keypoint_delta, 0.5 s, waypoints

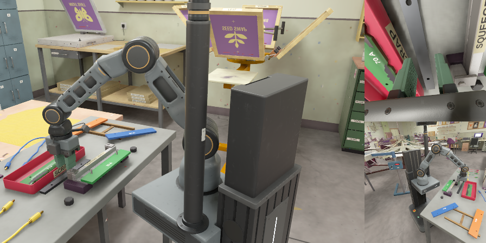R -394 532 927, 1 100 1, 93 -1 -38, 31. Base. Camera 586, 0 37 93, 100 -1 0

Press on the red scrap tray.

R499508501499499499499499500 B500500500
